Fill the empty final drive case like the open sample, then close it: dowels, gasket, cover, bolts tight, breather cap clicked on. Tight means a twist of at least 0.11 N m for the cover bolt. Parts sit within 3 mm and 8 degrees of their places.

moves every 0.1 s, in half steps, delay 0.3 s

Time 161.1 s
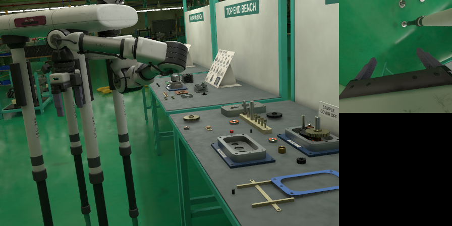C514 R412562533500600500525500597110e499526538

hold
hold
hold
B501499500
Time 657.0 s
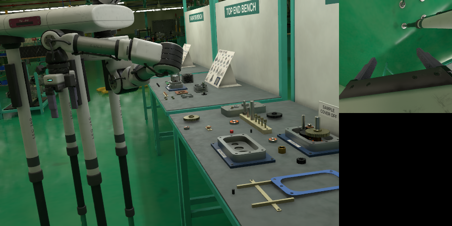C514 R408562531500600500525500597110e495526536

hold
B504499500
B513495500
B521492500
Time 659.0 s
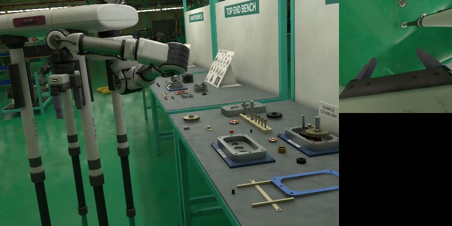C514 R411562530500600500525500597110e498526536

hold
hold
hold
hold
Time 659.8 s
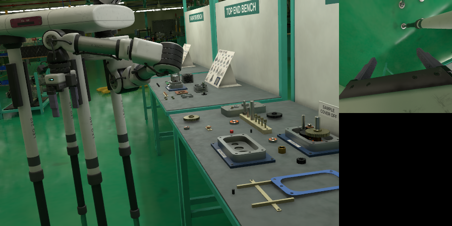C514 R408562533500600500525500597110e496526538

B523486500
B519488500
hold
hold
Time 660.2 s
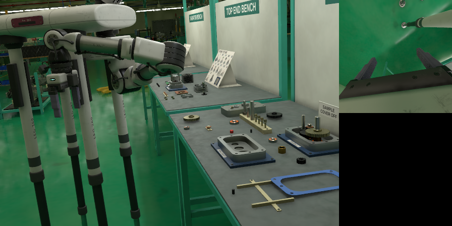C514 R413562528500600500525500597110e500526533

hold
hold
hold
hold
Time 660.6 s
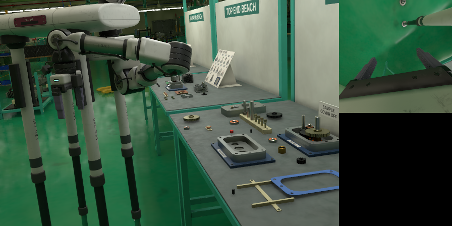C514 R415562526500600500525500597110e502526531

hold
hold
hold
B494502500
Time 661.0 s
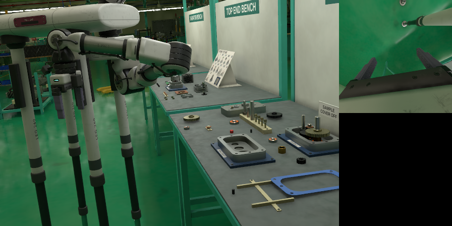C514 R415562526500600500525500597110e502526531

B483506500
B476509500
B479507500
hold
hold
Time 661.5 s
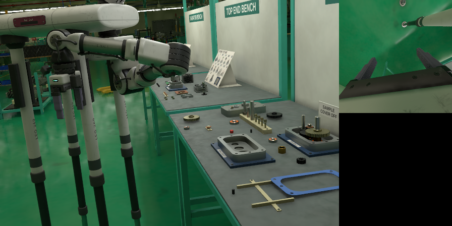C514 R413562527500600500525500597110e499526533

hold
hold
hold
hold
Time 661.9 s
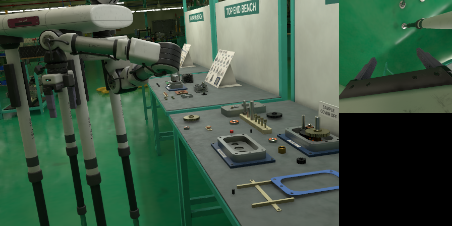C514 R407562531500600500525500597110e494526536

hold
hold
hold
B505498500
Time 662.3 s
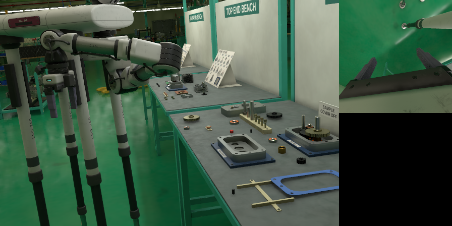C514 R408562531500600500525500597110e495526536

B515495500
B522492500
B519493500
hold
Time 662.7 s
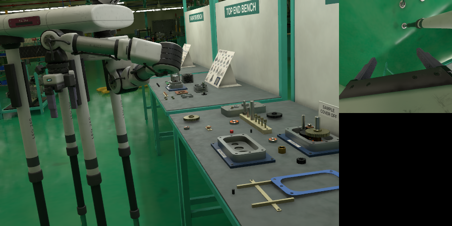C514 R408562530501600500525500597110e495526536

hold
hold
hold
hold
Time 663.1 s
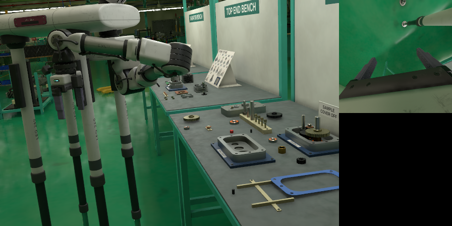C514 R415562526500600500525500597110e502526532

hold
hold
B502499500
B511496500
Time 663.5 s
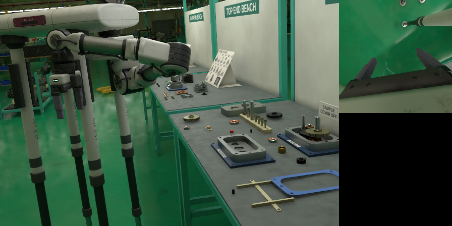C514 R414562526500600500525500597110e501526532

B521492500
B523491500
B515494500
hold
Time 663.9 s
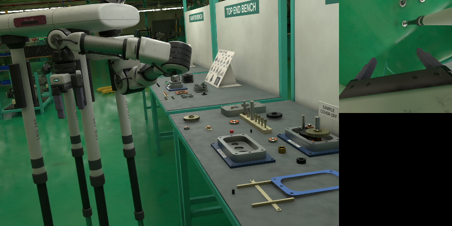C514 R417562524501600500525500597110e505526529

hold
hold
hold
hold
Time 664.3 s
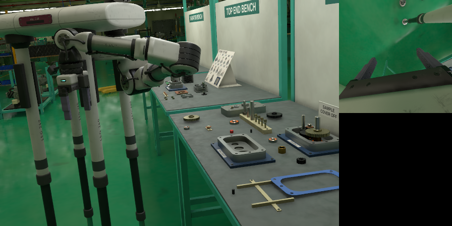C514 R421562521500600500525500597110e509526526

hold
B498501500
B490503500
B480506500
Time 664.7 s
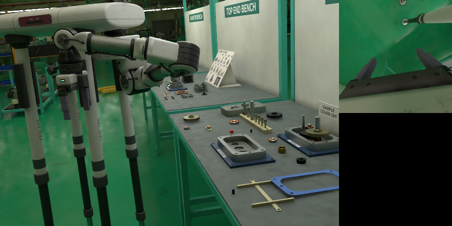C514 R421562521500600500525500597110e508526527

B477507500
B486505500
hold
hold
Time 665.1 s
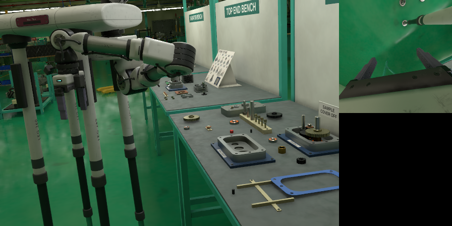C514 R416562524500600500525500597110e505526529

hold
hold
hold
hold
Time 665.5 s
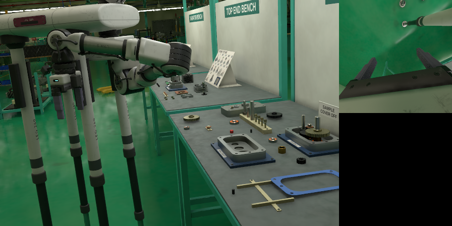C514 R415562525500600500525500597110e501526531

hold
hold
B498501500
B490505500
